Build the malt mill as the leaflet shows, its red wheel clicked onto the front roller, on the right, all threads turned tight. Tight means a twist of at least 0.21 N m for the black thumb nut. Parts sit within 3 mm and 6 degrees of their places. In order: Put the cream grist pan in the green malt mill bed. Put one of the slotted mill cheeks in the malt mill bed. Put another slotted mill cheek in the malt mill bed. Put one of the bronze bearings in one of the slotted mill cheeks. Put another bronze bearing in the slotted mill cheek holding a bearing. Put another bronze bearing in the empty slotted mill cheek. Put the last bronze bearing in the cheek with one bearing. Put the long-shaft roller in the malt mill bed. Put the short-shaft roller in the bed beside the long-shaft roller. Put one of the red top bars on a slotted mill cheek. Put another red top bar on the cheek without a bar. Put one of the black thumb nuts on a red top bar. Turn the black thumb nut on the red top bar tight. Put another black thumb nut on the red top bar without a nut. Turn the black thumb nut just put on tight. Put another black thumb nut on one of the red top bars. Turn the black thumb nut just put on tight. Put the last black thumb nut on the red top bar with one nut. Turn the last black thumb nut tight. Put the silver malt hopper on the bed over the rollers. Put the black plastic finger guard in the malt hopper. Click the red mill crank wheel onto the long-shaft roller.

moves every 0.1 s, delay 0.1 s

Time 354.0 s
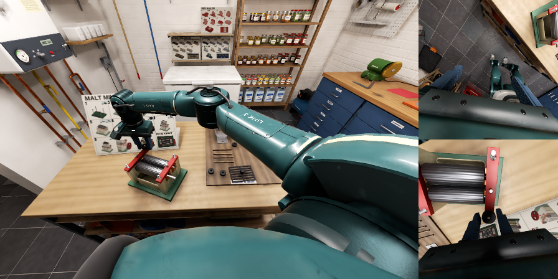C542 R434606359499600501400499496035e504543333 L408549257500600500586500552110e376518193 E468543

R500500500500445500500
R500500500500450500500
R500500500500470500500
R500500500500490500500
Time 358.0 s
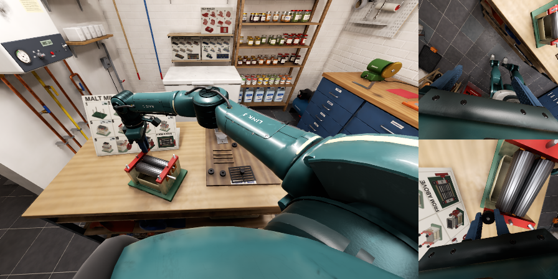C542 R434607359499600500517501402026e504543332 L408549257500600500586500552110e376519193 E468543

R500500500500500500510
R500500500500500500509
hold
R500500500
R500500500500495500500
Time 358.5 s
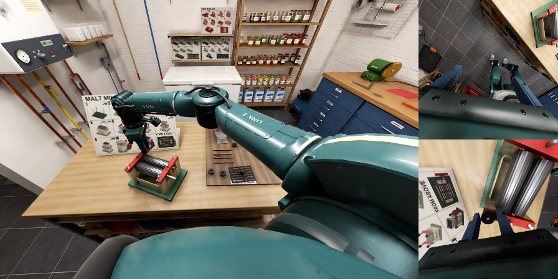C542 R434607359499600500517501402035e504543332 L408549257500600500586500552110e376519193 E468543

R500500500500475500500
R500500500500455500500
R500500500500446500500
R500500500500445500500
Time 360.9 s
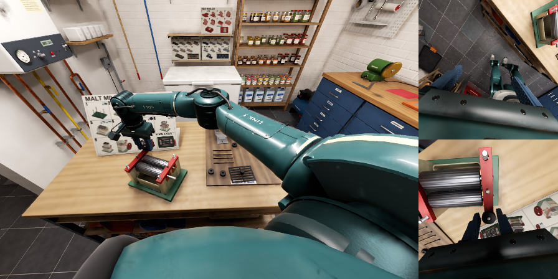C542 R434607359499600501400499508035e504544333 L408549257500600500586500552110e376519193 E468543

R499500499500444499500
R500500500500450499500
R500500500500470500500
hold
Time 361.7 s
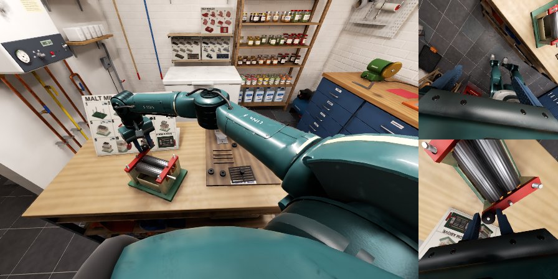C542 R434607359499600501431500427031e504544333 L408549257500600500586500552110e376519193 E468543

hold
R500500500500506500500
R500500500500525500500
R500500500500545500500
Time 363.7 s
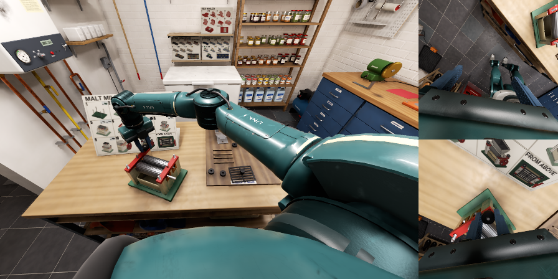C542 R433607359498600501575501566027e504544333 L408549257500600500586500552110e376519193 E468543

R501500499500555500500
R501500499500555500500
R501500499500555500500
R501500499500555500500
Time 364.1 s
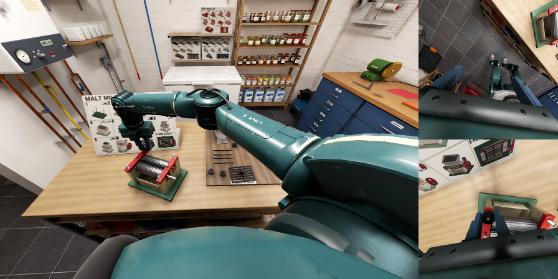C542 R434607359499600501599501490027e504544332 L408549257500600500586500552110e376519193 E468543

R500500499500555500500
R500500499500555500500e501496499
R500500499500555500500
R500500499500550500500
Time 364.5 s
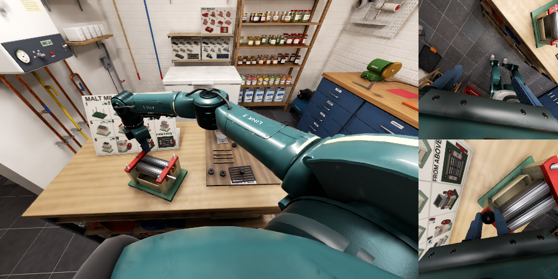C542 R434607359499600501560501420027e504544332 L408550257500600500586500552110e376519193 E468543

R500500499500531500500
hold
hold
R500500500500500500510
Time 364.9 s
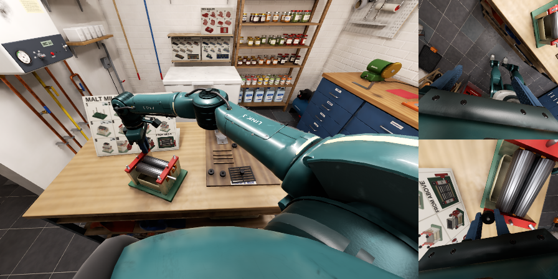C542 R434608359499600501516501401027e504544332 L408550257500600500586500552110e376519193 E468543

R500500500500500500509
hold
hold
R500500500
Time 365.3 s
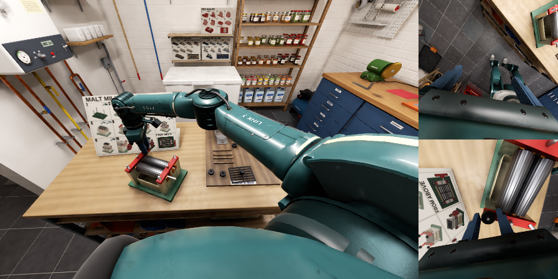C542 R434608359499600501516501401036e504544332 L408550257500600500586500552110e376519193 E468543

R500500500500486500500
R500500500500464500500
R500500500500450500500
R500500500500447500500
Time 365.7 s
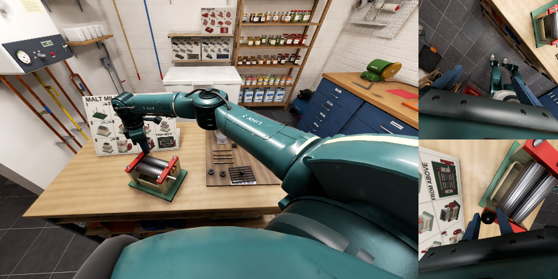C542 R434608359499600501549501413036e504544332 L408550257500600500586500552110e376519193 E468543

R500500500500446500500
R500500500500446500500
R500500500500446500500
R500500500500446500500
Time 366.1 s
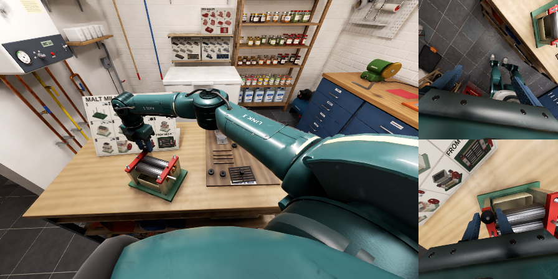C542 R434608359499600501597501475036e504544332 L408550257500600500586500552110e376519193 E468543

R500500500500446500500
R500500500500446500500
R500500500500446500500
R500500500500446500500
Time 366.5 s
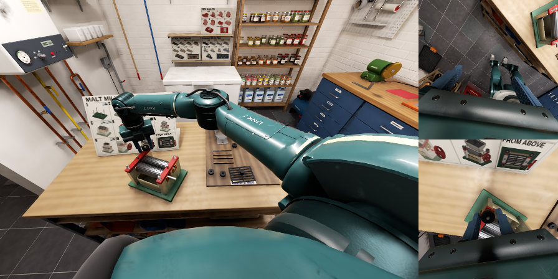C542 R434608359499600501585501553036e504544333 L408550257500600500586500552110e376519193 E468543

R500500500500446500500
R500500501500446499500
R500500501500446499500
R500500500500446500500
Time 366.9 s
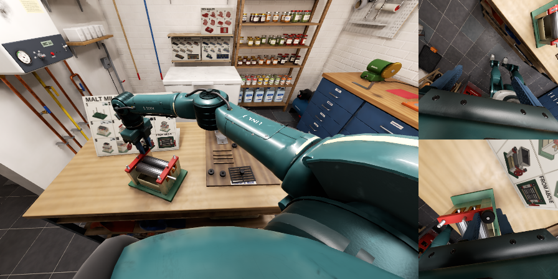C542 R434608359499600501521499598036e504544332 L408550257500600500586500552110e376519193 E468543

R500500499500446500500
R500500500500446500500
R500500500500446500500
R500500500500446500500
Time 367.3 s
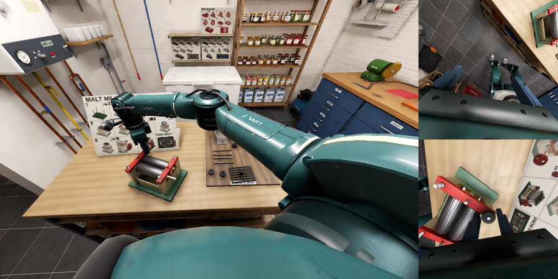C542 R434608359499600501444499583036e504544332 L408550257500600500586500552110e376519193 E468543

R500500500500446500500
R500500500500446500500
R500500500500446499500
R500500500500446499500
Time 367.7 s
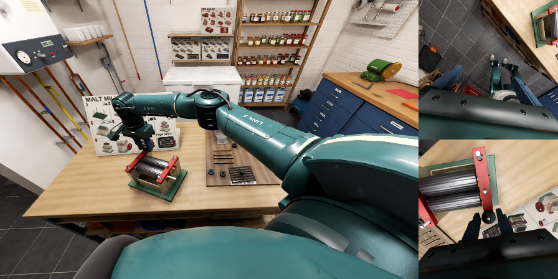C542 R434608359499600501401498516036e504545333 L408550257500600500586500552110e376519193 E468543

R500500500500446500500
R500500500499446500500
R500500500500460500500
R500501500500482500500
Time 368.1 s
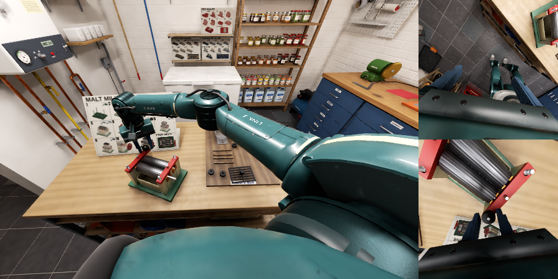C542 R434608359499600500419499442036e504545332 L408550257500600500586500552110e376519193 E468543

hold
R500500500500500500465
hold
hold
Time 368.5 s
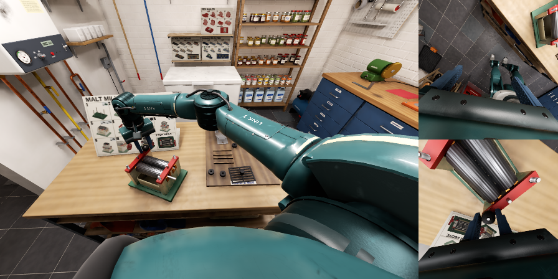C542 R434608359499600501424499435028e504545333 L408550257500600500586500552110e376519193 E468543

hold
hold
R500500500500514499500
R500500500500536500500
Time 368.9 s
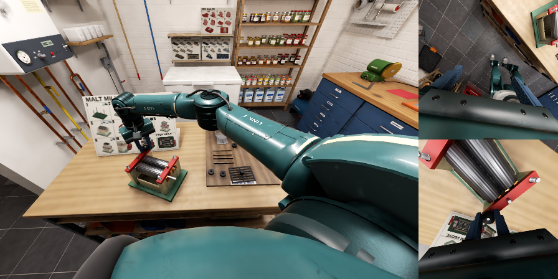C542 R434608359499600501422499437027e504545333 L408550257500600500586500552110e376519193 E468543

R500500500500550500500
R500500500500553500500
R501500500500554500500
R501500500500554500500
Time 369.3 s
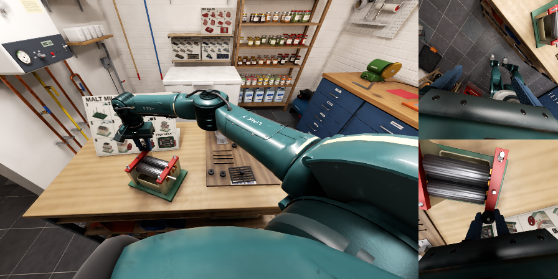C542 R433608359499600501400499504027e504545332 L408550257500600500586500552110e376519193 E468543

R501500500500555500500
R501500500500555500500
R501500500500554500500
R501500500500554500500
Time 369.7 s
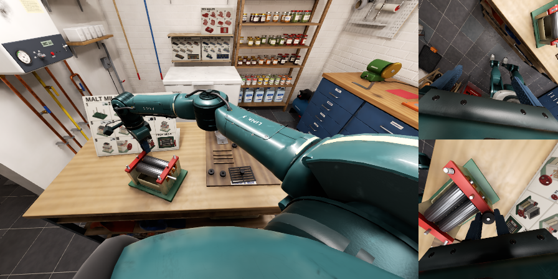C542 R434608359499600501435499576027e504545332 L408550257500600500586500552110e376519193 E468543

R501500500500554500500
R501500500500555500500
R501500500500555500500
R501500500500555500500
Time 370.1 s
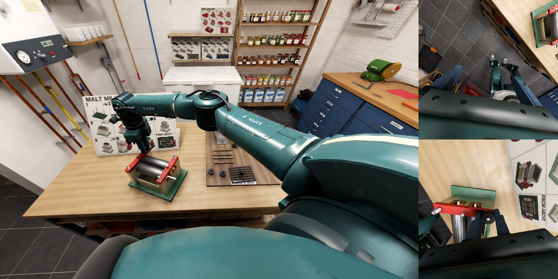C542 R433608359499600500510500600027e504545332 L408550257500600500586500552110e376519193 E468543

R502500500500554500500
R501500499500554500500
R501500499500555500500
R501500499500555500500
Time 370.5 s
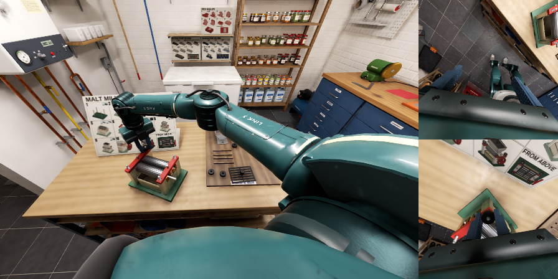C542 R433608359499600501579501562027e504545332 L408550257500600500586500552110e376519193 E468543

R501500499500554500500
R501500499500554500500
R501500499500555500500
R501500499500555500500
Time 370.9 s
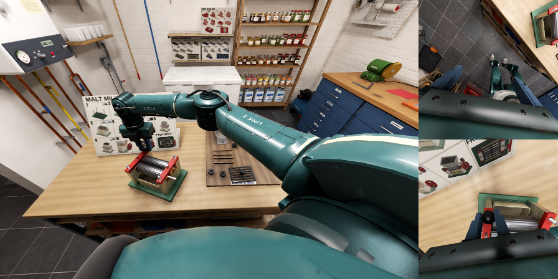C542 R434608359499600501599501485027e504545332 L408550257500600500586500552110e376519193 E468543

R501500499500547500500
R500500499500537500500
R500500499500531500500
R500500499500529500500
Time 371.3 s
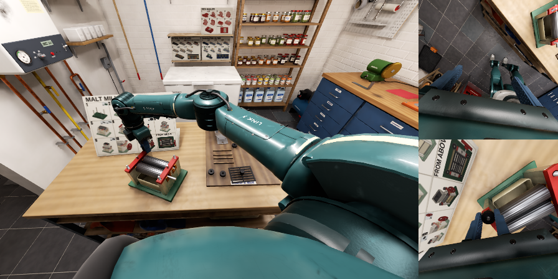C542 R434608359499600501571501429027e504545332 L408550257500600500586500552110e376519193 E468543

R500500499500521501500
R500500499500510501500
hold
hold
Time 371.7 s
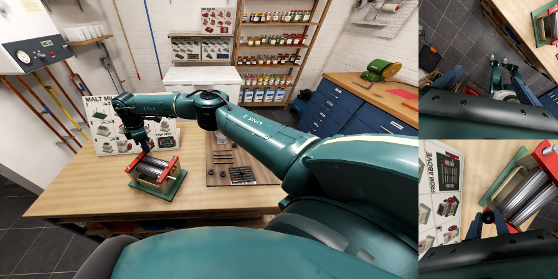C542 R434608359499600501552501415027e504545332 L408550257500600500586500552110e376519193 E468543

R500500499500511500500
R500500499500521500500
R500500499500526500500
R500500499500525500500
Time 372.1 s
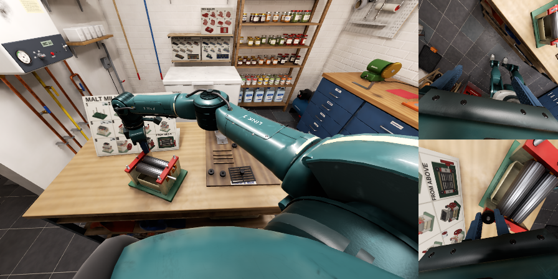C542 R434608359499600501535501406027e504545332 L408550257500600500586500552110e376519193 E468543

R500500499499516500500
hold
R500501500500502500500
hold
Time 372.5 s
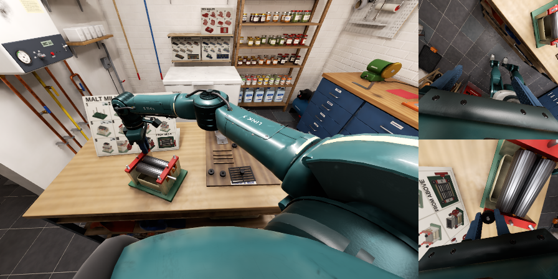C542 R434608359499600501518501402027e504545332 L408550257500600500586500552110e376519193 E468543

R500501500500501500511
hold
hold
R500500499
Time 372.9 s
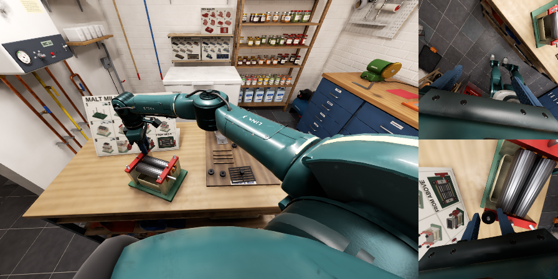C542 R434608360499600501517501401038e504545332 L408550257500600500586500552110e376519193 E468543

hold
hold
hold
R500494500
R500486500
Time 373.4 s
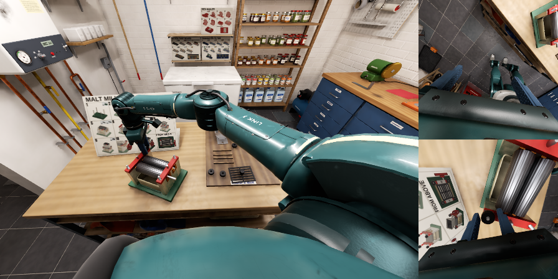C542 R434608359499600501517501401038e504545332 L408550257500600500586500552110e376519193 E468543

R501477501500497500500
R504472500500492500500e506481506
R512468498500484500500
R521466497500478500506
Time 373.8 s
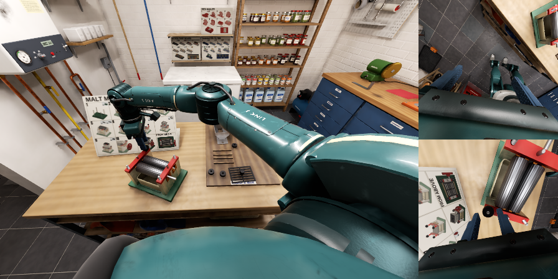C542 R434599359499600501523501403038e506539334 L408550257500600500586500552110e376519193 E468543

R531474496500474500500
R538487495499472499500
R539497494499471499500
R537503494499471500500
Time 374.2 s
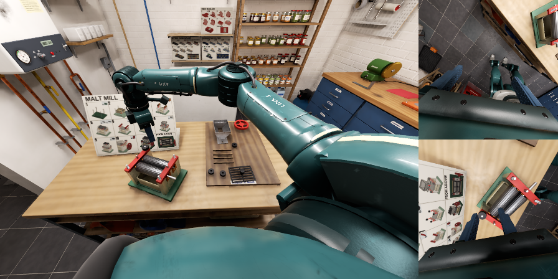C542 R447588357499600501556501417044e520532341 L408549257500600500586500552110e376519193 E468543

R536507494499471500500
R534510495500471499500
R532512495500471499500
R531513495499471499500
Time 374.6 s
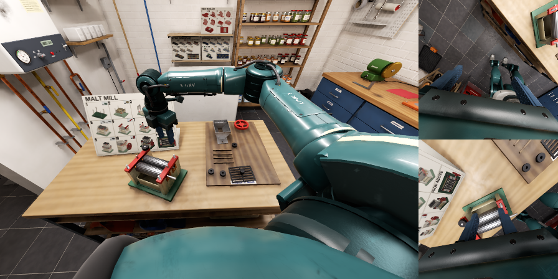C542 R462590355499600501586501449044e537533345 L408549257500600500586500552110e376519193 E468543

R531513495499471499500
R531513495500471500500
R531514495500472500500
R531516495499472500500
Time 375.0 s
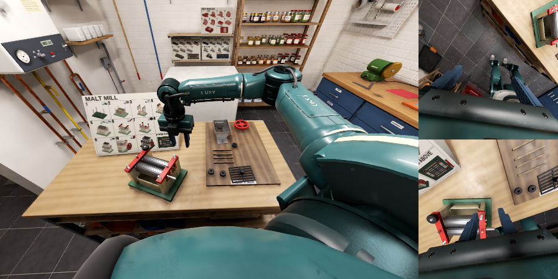C542 R476596352499600501600501491044e551536346 L408549257500600500586500552110e376519193 E468543

R531518495499471499500
R531519495500471499500
R531522495500471500500
R531526495499471500500
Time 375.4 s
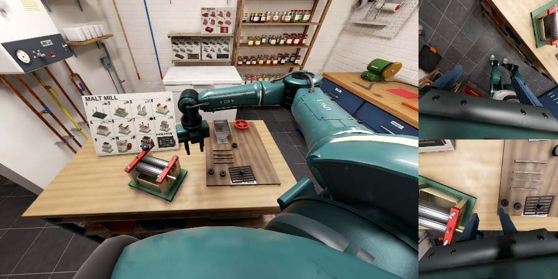C542 R489603350500600501594500533044e563539345 L408549257500600500586500552110e376519193 E468543

R529532495499472500500
R525536495500475500500e517507494
R517535497500480500500e510508496
R509530498500486500500
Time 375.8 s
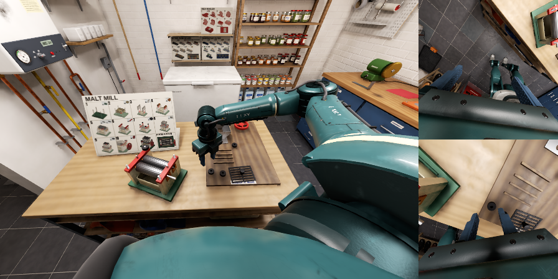C542 R501617348500600500573500568044e574543341 L408549257500600500586500552110e376519193 E468543

R504523499500493500500
R501515500
R500507500500500500500
hold
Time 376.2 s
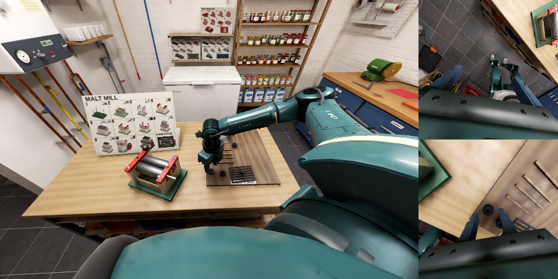C542 R504627347500600500563500577044e574547341 L408549257500600500586500552110e376519193 E468543

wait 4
R499499501
hold
hold
hold
